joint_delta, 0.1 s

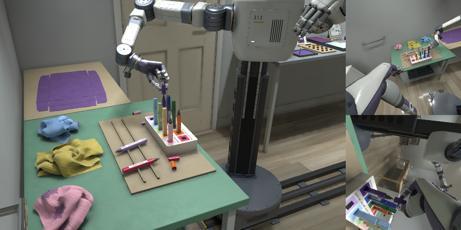R joints 75 111 -104 104 -18 71 -4, 328 -429 989, 73 46 -50, -53 85 1, 4, tips 16 33 125, 16 59 126, 7 44 68, -10 41 61, -21 40 55. L joints -34 133 60 113 145 -55 5, 401 79 1254, -31 -16 -94, -60 80 6, 96, tips 15 12 123, 21 -106 124, 4 -106 125, -13 -107 122, -28 -104 102. Torso joints 727. Base. Camera 1503 -284 1456, -89 -8 -45, -9 100 0

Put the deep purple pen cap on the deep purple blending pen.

R496485480487505496475496t501505499i500495499m500500500r500500500l500500500 B500500500
